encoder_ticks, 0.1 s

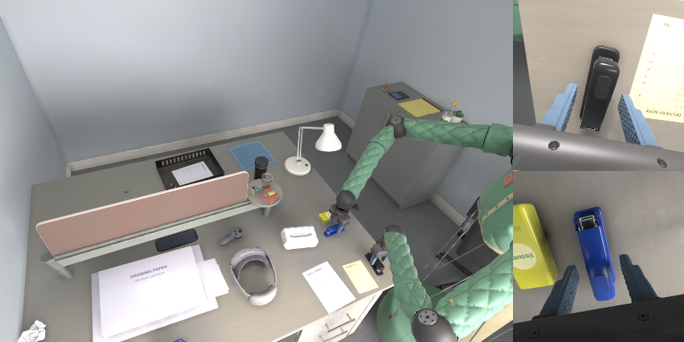R joints 74 18 -106 90 74 -69 28, 722 70 50, 0 0 -100, -75 66 0, 52. L joints 63 51 -104 126 53 -73 31, 491 181 49, 0 0 -100, 78 62 0, 52. Torso joints 793. Base. Camera 801 1202 1345, 23 -70 -68, -92 -38 7
2891,2253,841,3070,2885,1259,2367,52,2761,2633,861,3484,2654,1215,2404,52,793,0,0,2048

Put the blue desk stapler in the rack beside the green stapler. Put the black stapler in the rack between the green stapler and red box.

2889,2253,841,3069,2883,1261,2368,52,2760,2633,861,3482,2652,1216,2404,52,793,0,0,2048
